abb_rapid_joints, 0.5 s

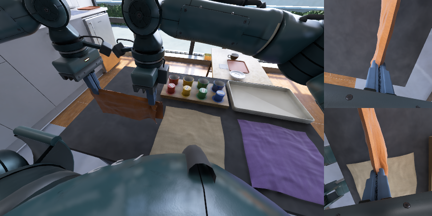R joints 103 -4 -81 91 104 -97 6, 333 109 936, -1 1 -100, 100 1 -1, 2. L joints 129 75 -108 125 110 -100 -39, 335 307 936, 0 0 -100, -100 0 0, 2. Torso joints 251. Base. Head 14 49. Camera 106 19 1176, 64 16 -75, 25 -97 0
T_ROB_R: MoveAbsJ [103.4,-3.7,-81.2,90.9,104.0,-97.1,5.7], vmax, fine, tool0;
T_ROB_R: g_MoveTo 1.9;
T_ROB_L: MoveAbsJ [129.0,74.5,-108.4,124.8,109.6,-100.0,-39.3], vmax, fine, tool0;
T_ROB_L: g_MoveTo 1.9;
Set_torso [251.1];
Set_base [0.0,0.0,0.0];
Set_head [14.3,48.7];

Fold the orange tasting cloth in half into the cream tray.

T_ROB_R: MoveAbsJ [103.5,-3.6,-81.2,91.0,104.0,-97.2,5.7], vmax, fine, tool0;
T_ROB_R: g_MoveTo 0.0;
T_ROB_L: MoveAbsJ [129.0,74.5,-108.3,124.9,109.6,-100.1,-39.2], vmax, fine, tool0;
T_ROB_L: g_MoveTo 0.1;
Set_base [1.0,-79.1,0.2];
Set_head [14.5,48.6];
